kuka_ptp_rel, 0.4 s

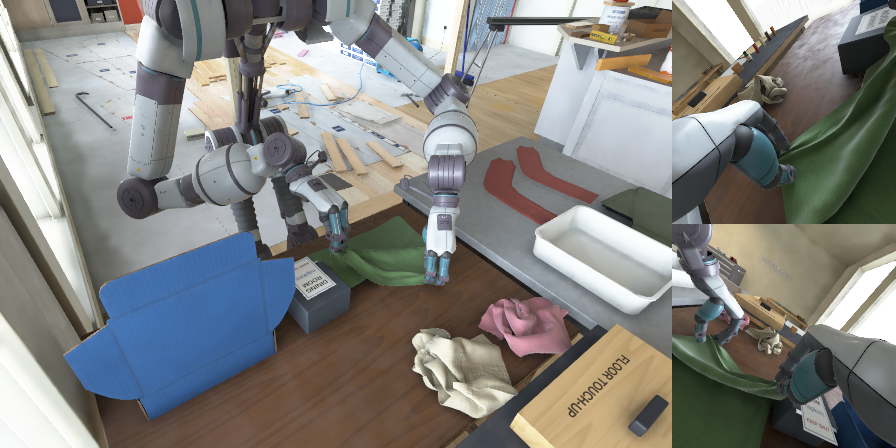R joints 16 25 -34 136 -20 -73 43, 534 -82 113, 39 0 -92, 92 0 39, 0, tips 21 50 152, 30 63 154, 5 62 153. L joints 57 44 -59 105 44 -55 17, 666 116 21, 0 1 -100, -80 60 1, 27, tips 21 -33 154, 30 -81 155, 6 -80 154. Torso joints 509. Base. Camera 1116 -518 736, -63 47 -61, 58 82 3

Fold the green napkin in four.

R: PTP_REL {A1 -0.02, A2 -0.01, A3 -0.03, A4 0.05, A5 -0.06, A6 -0.03, A7 -0.01}
L: PTP_REL {A1 0.00, A2 0.04, A3 0.04, A4 0.13, A5 -0.01, A6 -0.07, A7 0.06}
L: GRIP(12.2)
L: SET_thumb({thumb_x -0.2, thumb_y -4.5, thumb_z -0.6})
L: SET_index({index_x -0.1, index_y 5.6, index_z 0.0})
L: SET_middle({middle_x 0.0, middle_y 5.9, middle_z 0.1})
